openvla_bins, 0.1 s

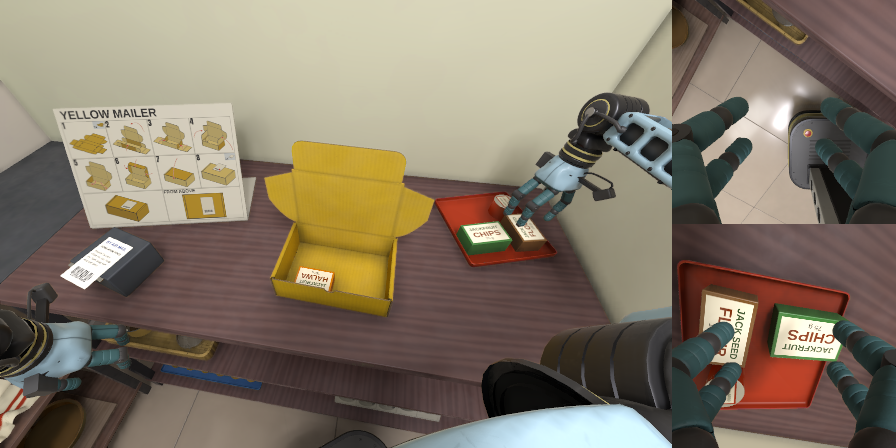R 432 -25 626, -17 72 67, -92 13 -37, 73, tips 18 -45 131, 19 44 131, -19 44 131, -19 -44 131. L -377 216 444, -9 52 85, 91 -31 28, 53, tips 19 35 131, 19 -34 131, -19 -34 131, -19 34 131. Base. Camera 574, 0 -68 -74

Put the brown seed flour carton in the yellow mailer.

137 126 135 127 136 139 167 128 128 128 128 128 128 128 128 128 128 128 128 128 128 128 128 128 128 121 128 128 128 128 128 128 128 128 128 128 128 128 128 128 128
